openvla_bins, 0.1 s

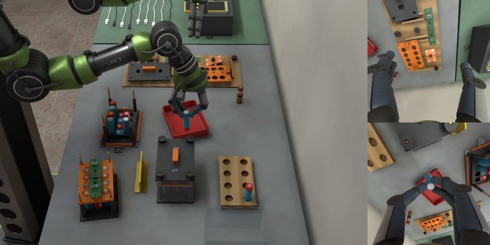R 10 -29 1304, -7 72 70, -96 -22 14, 8, tips 0 -12 145, 12 13 146, -12 13 146. L 53 -333 1563, 0 73 68, 27 -66 70, 126, tips 0 75 145, 12 -74 147, -12 -74 147. Base. Camera 1004, 0 -73 -69

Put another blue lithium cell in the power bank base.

109 120 133 128 126 126 0 128 128 128 128 128 128 128 128 128 128 128 128 128 128 128 255 128 128 128 128 128 128 128 128 128 128 128 128
